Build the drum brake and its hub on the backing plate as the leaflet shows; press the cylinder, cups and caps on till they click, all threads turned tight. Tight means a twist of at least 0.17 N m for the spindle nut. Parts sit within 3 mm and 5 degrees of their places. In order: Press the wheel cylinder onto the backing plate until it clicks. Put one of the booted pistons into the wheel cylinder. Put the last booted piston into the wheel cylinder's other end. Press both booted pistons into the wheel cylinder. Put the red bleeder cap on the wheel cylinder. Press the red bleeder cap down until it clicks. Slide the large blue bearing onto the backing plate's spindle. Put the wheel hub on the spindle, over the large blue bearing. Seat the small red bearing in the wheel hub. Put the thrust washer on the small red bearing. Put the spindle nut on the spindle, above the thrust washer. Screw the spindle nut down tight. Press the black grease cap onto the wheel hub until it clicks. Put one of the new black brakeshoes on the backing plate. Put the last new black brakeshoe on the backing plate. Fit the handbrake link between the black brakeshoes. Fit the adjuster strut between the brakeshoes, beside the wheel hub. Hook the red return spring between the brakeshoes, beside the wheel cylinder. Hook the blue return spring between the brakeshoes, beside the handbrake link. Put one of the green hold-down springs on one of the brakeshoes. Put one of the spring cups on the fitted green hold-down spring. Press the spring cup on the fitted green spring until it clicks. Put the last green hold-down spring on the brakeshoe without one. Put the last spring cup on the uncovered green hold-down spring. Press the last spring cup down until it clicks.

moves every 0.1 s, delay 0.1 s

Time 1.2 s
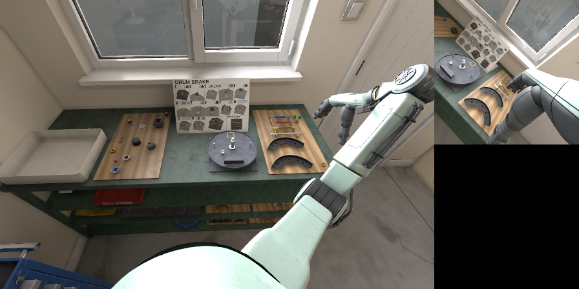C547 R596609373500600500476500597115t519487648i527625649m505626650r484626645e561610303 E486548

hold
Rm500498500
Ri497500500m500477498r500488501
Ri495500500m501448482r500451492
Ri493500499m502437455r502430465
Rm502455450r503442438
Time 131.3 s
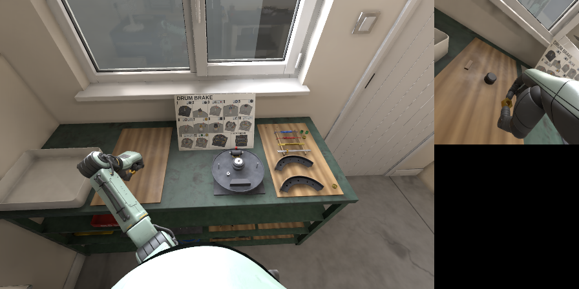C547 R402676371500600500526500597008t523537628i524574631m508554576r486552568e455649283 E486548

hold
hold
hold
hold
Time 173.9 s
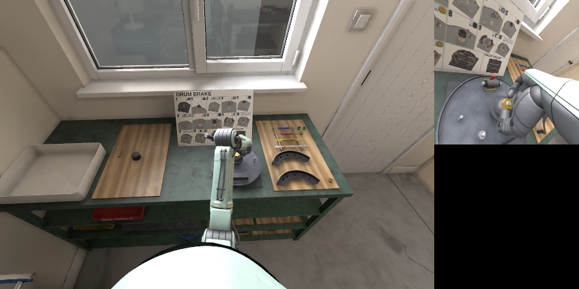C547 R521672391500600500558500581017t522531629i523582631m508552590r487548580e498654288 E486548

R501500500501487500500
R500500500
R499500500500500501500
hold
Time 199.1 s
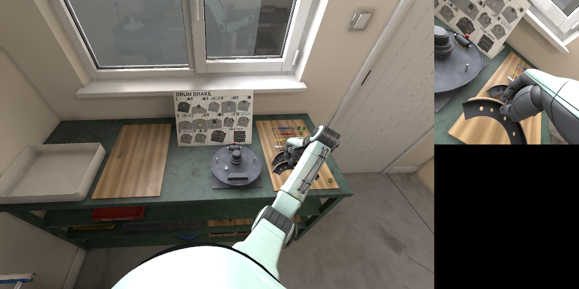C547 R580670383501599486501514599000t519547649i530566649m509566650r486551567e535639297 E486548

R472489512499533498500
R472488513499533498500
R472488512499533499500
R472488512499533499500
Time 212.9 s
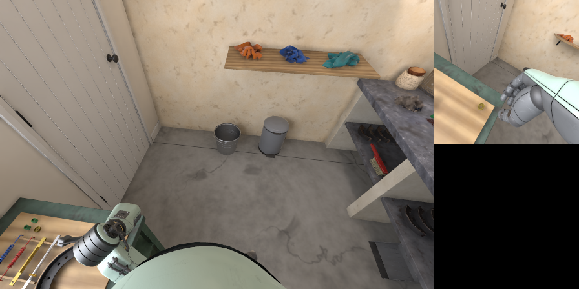C547 R413671308479598495506507600020t519537649i531575650m508576650r487548580e489664244 E486548

B520500499
B511500500
hold
hold
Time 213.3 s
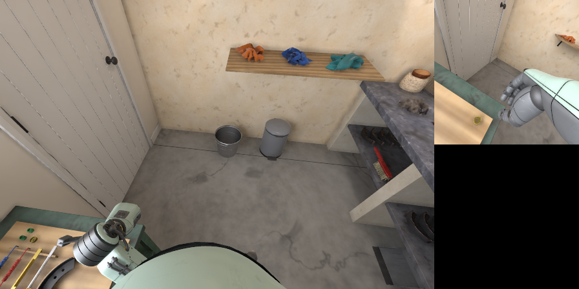C547 R413671308479598494506507600020t519537649i531575650m508576650r487548580e488664245 E486548

hold
hold
hold
E505500
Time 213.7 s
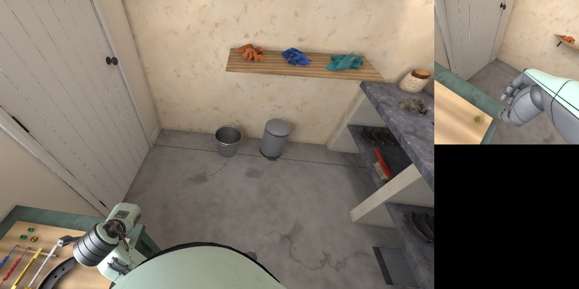C547 R413671309479598495506507600020t519537649i531575650m508576650r487548580e488664246 E486548

E522500
E550500
E582500
E611500
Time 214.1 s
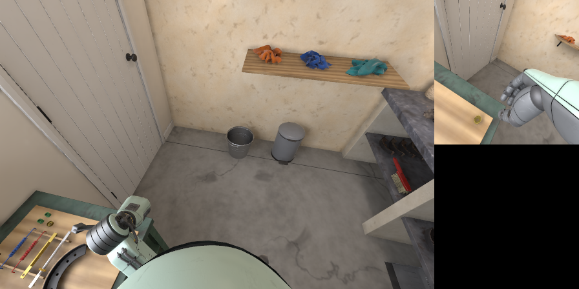C547 R424671319479598497519507598020t519537649i531575650m508576650r487548580e490664247 E493548

E634500
E649501
E656501
E654501
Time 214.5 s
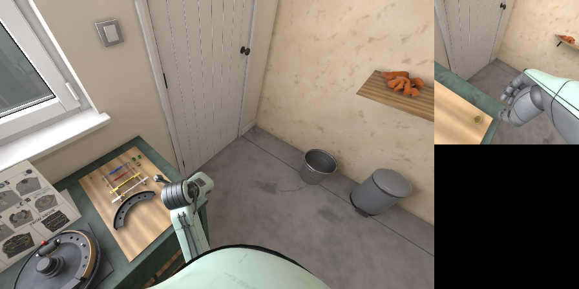C547 R484671344481598510570507572020t519537649i531575650m508576650r487548580e500664248 E526548

E642500
E622500
E594500
E561500
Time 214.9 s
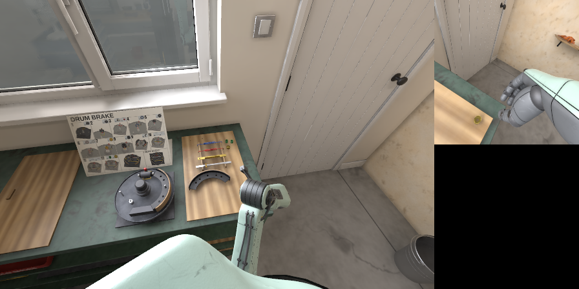C548 R551671331490598519598507519020t519537649i531575650m508576650r487548580e509664243 E561548

hold
hold
hold
hold
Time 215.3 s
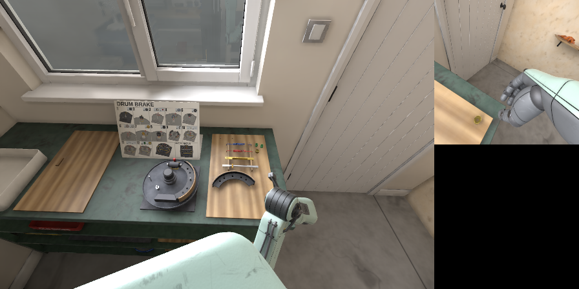C548 R565671321493598520600507504020t519537649i531575650m508576650r487548580e511664241 E570548

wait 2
R499500501500499500500
R493501509499493500500
R486502520498487501500
R479503532497479501500
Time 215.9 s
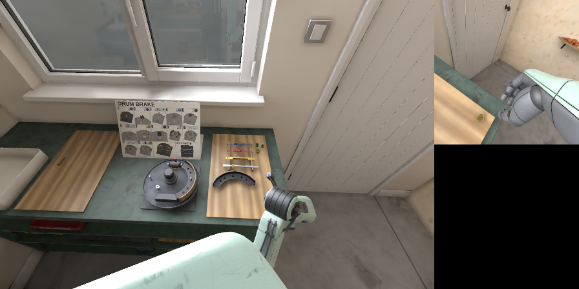C547 R564672324491598519599507511020t519537649i531575650m508576650r487548580e511664241 E570548

R474504540496473500500
R469505545495470500500
R466505548495467500500
R465505549496466499500
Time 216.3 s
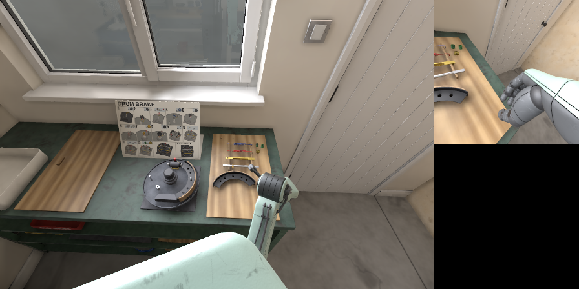C548 R551674341486599506587510549020t519537649i531575650m508576650r487548580e513663250 E570548

R465505549497466499500
R465505550497466498500
R465505549497467497500
R467504545497470497500
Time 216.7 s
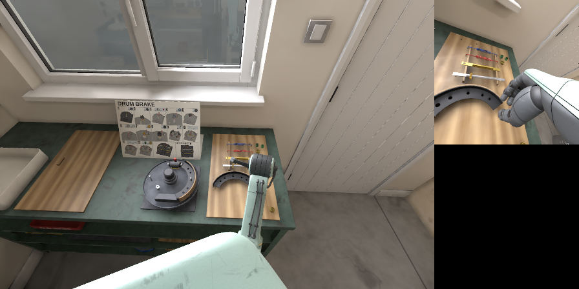C548 R536676362489599492552512585020t519537649i531575650m508576650r487548580e515660264 E570548

R470503540498473498500
R477503530499478499500
R484502521500485499500
R492501510501493499500
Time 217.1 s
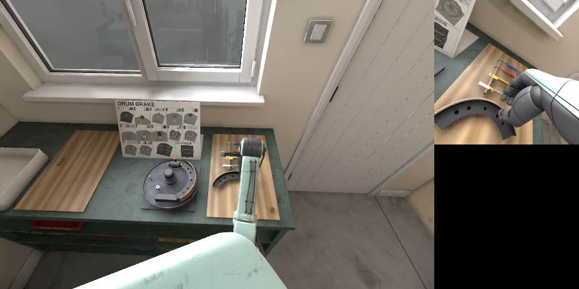C548 R525678377497599485518515597020t519537649i531575650m508576650r487548580e515655278 E570548

R498500503501498500500
R500500500
hold
R500501500t500503500i500499500m500498500
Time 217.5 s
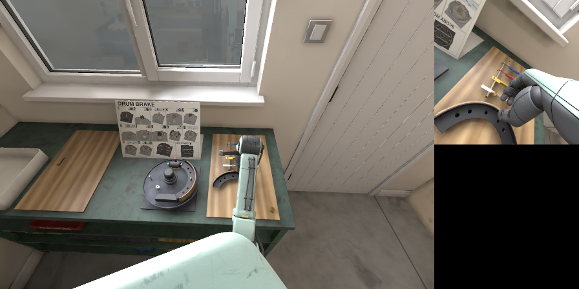C548 R524678379498599485514515598020t519537649i531575650m508576650r487548580e515654281 E570548

R497506499
R495512498t501512497i499495499m500495498r500500498
R495515498501499500500t500501500i500498500m500498500r500501500
R496514499t500507498i500497499m500497499r500500499
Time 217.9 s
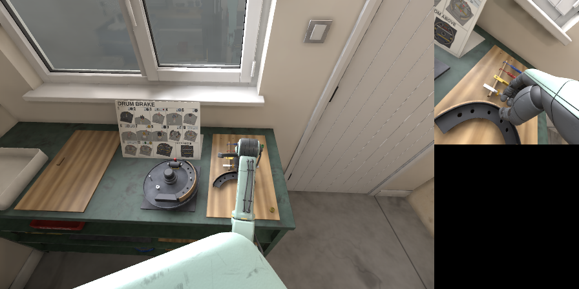C548 R522682379498599486514514598009t520544647i530572649m508572649r487548579e514654279 E570548

R498512498t499495501i500501501m500501501r500500501
R499509498
R500505499t500495502
Rt500498501
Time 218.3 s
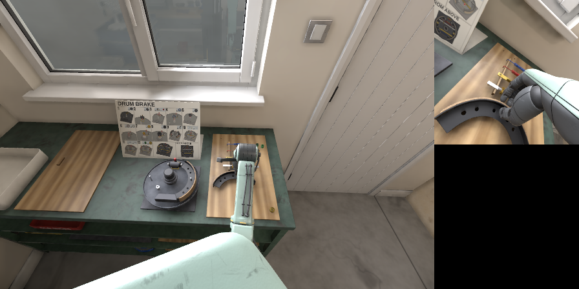C548 R521687378498599486513514598013t519541648i530573650m508573650r487549580e513656276 E570548

R500500500
hold
Rt500503500i500497500m500498500
Rt500506500i500494500m500495500
Ri500494500
R500501500t500507499i500493499m500495500
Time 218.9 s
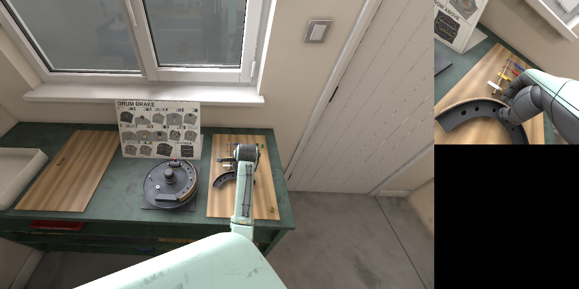C548 R521686378498599486513514598010t519541649i530570651m508571650r487549580e513656276 E570548

Rt500507499i500498499m500495500
Rt500503499i500497499m500499499
Rt501512496i499493498m500496497r500500499
Rt503521492i498488496m499491495r500500496
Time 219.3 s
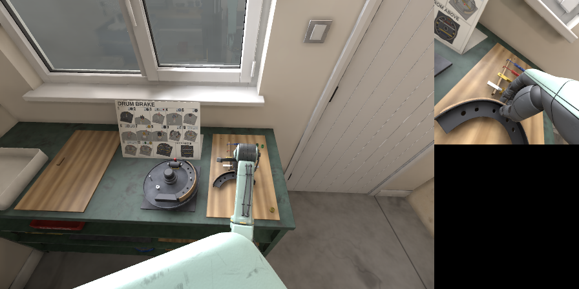C548 R521686378498599486513514598003t519545649i531567650m508567650r487549580e513656276 E570548

Rt504528488i497485494m499487494
Rm499488494r500500496
Ri496485494r500500497
Rr500500497
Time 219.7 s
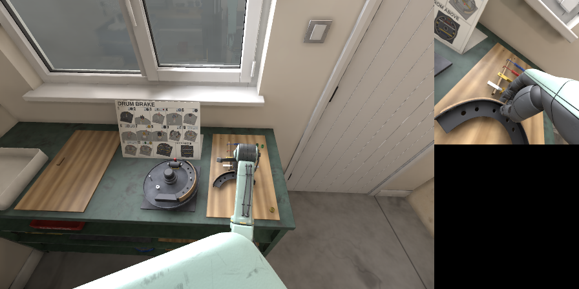C548 R521686378498599486513514598000t519547648i531566650m508566649r487549575e513656276 E570548

Rr500501497
hold
Rr500501497
R500500500
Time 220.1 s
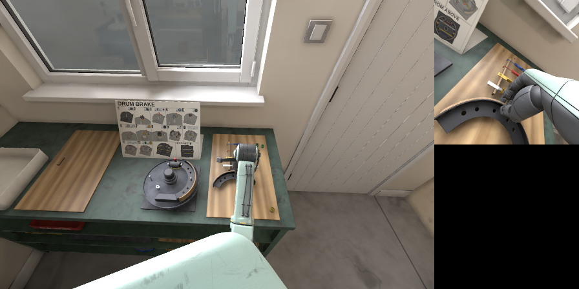C548 R521686378498599487513514598000t519547648i530566650m508566649r487549572e513656276 E570548

R500493500r500501497
R500484500
R500477500
R499475500r500501499
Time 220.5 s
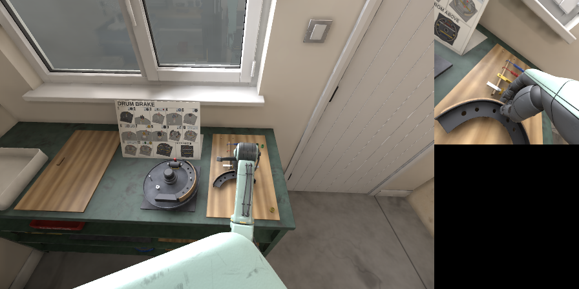C548 R521684378498599487513514598000t519547648i530566650m508566649r487551568e513655276 E570548

R495472499499498500500
R488470499499495500500
R472469498500489501500
R457471497500483501500
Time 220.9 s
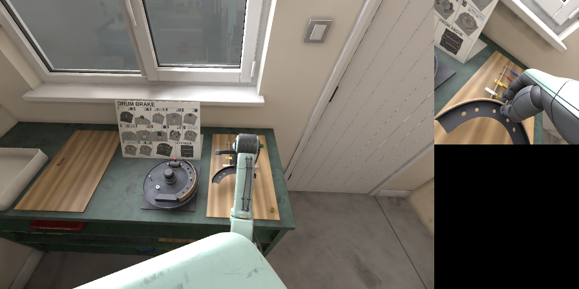C548 R519672378499599487510513599000t519547648i530566650m508566649r486552567e513653281 E570548

R447473496499479501500
R442474495499477502500
R440477495499476502500
R440478495499476502500
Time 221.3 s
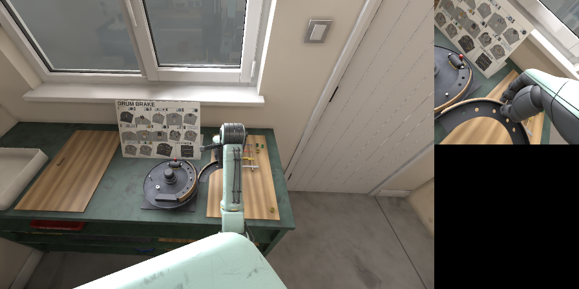C548 R497660376502599487480513597000t519547648i530566650m508566649r486552567e508651286 E570548

R438482495499476502500
R437486495499476501500
R437490495498475501500
R436494495498475502500
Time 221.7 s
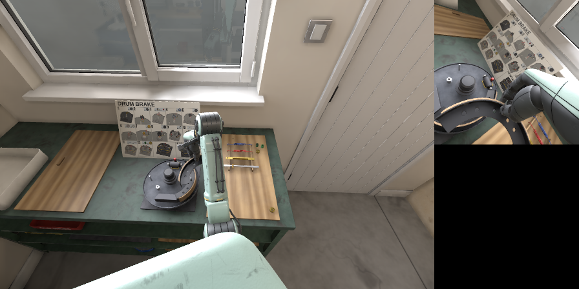C548 R470653374506599487447514584000t519547648i530566650m508566649r486552567e498646293 E570548

R437499495499475502500
R437503495499475502500
R437505495499475502500
R438508494499476501500
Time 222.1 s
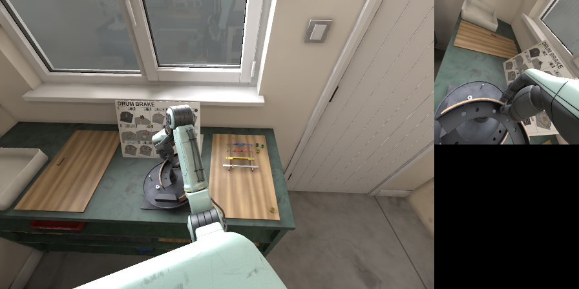C548 R443653372509599488419514557000t519547648i530566650m508566649r486552567e487640298 E570548

R446514495499479501500
R459521496499484501500
R477524498499491501500
R491522499500496501500
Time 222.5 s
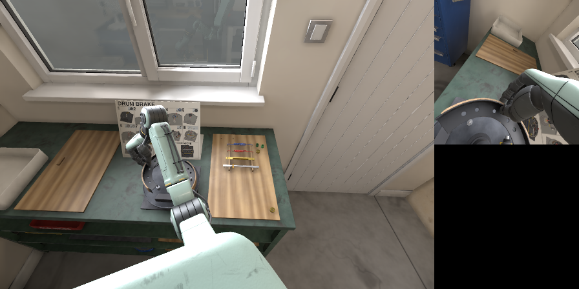C548 R420659370513599490405515529000t519547648i530566650m508566649r486552567e477633301 E570548

R499513500t503527489m499490496
R501504500
hold
R500499500
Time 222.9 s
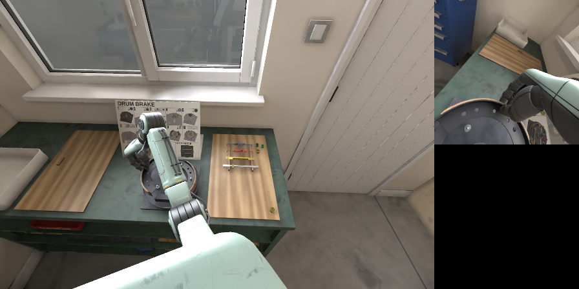C548 R417665370512599490404514525000t519547648i530566650m507566649r486552567e476634300 E570548

R500500500
R500505500500501499500
R499511500501502497500
R499512499
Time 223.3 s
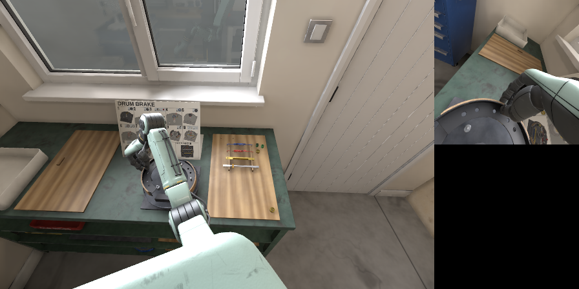C548 R417667370512599490404515526000t519547649i530566650m507566649r486552567e476634300 E570548

R499511499
R500510499500500499500
R500509500
R500508500500499500500
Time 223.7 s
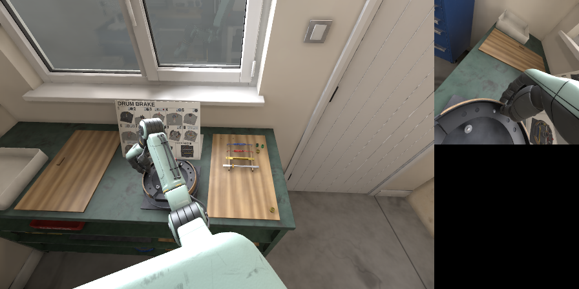C548 R417672370515598491405517527000t519547649i530566650m507566649r486552567e476635299 E570548

R500508499
R500508499
R500507500
R500503500
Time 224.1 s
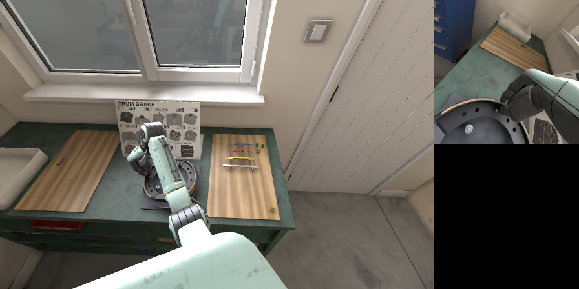C548 R417677370515599491405517526000t519547649i530566650m507566649r486552567e477636298 E570548

hold
hold
R500501499t501514495i499492497m500495498
Rt500501500i500500501m500499500
Rt500499500i500501500m500501500
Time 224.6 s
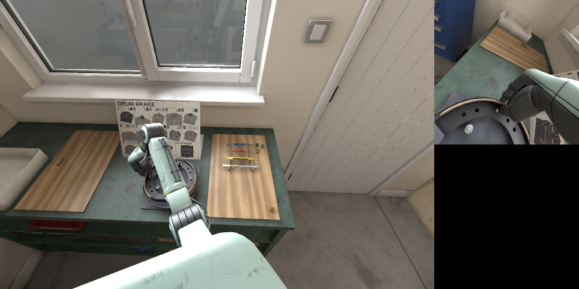C548 R417677370515599492405516526001t519546649i531566650m507566649r486552567e477637298 E570548

hold
R500501500t500500499i500501499m500501499
Ri500502500m500502500
Rt500496499i500506500m500506500r500500501
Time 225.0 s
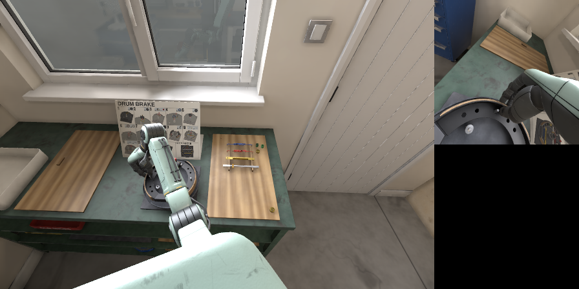C548 R417678370515598491405517526005t518544649i530567650m507568649r486552567e477636298 E570548

Rt501495500r500498505
Rm501503500r500497508
Rr500497508
Rt501500500r500499506
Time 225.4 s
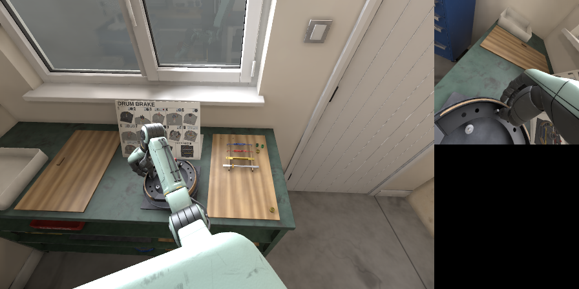C548 R417678370515598491405517526014t519539648i530573650m508573649r487549574e477636298 E570548

Rr500500504
hold
hold
R500490500t500499500m500501500r500500501
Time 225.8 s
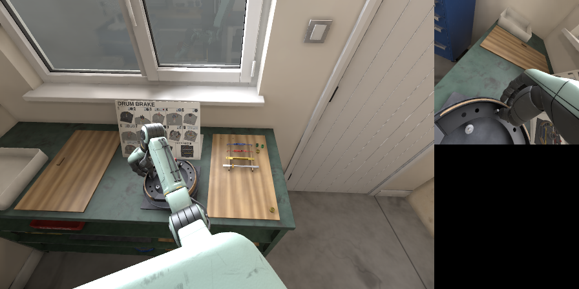C548 R417678370515598491405517526014t520539648i530573650m508573649r487548579e477636298 E570548

R501479500
R502473501
R507472504500502501500
R521476513501508502500
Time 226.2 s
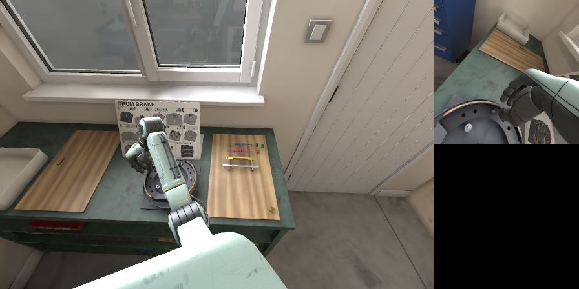C548 R418669371514599492405516527016t520538648i530573650m508574649r487548580e476635299 E570548

R536482522501513503500
R548490529502517504500
R553496531503519504500
R556500529503520504500
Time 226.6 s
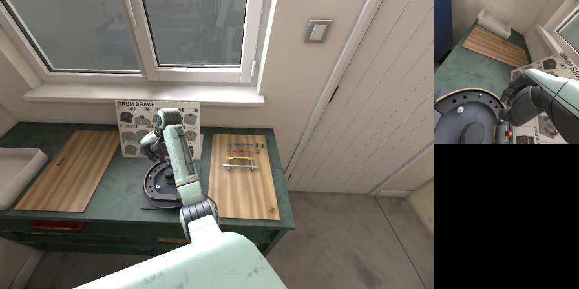C548 R434662381507599492412510547016t520538648i530573650m508574649r487548580e483636301 E570548

R558501526503520504500
R560503523504519504500
R561505519505519503500
R561507515505519502500
